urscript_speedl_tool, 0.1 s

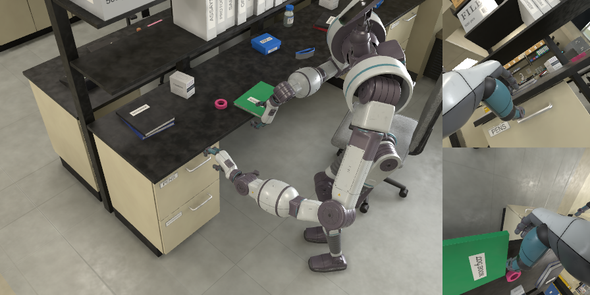R 180 1520 1854, -52 49 70, -17 74 -65, 75, tips 21 10 153, 30 106 155, 6 106 154. L -52 1546 1537, -57 58 58, 41 81 -41, 53, tips 22 -21 153, 30 -94 155, 6 -95 154. Camera 2319, 0 69 72, 100 1 0

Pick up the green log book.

speedl(in_tool([0.127, 0.012, -0.026, 0.27, -0.25, -0.60]), a=5) # right
rq_move(94) # right
set_thumb([0.000, 0.000, 0.000]) # right
set_index([0.000, 0.000, 0.000]) # right
set_middle([0.000, 0.000, 0.000]) # right
speedl(in_tool([0.001, 0.000, 0.000, 0.00, 0.00, 0.00]), a=5) # left
rq_move(142) # left
set_thumb([0.000, 0.000, 0.000]) # left
set_index([0.000, 0.000, 0.000]) # left
set_middle([0.000, 0.000, 0.000]) # left
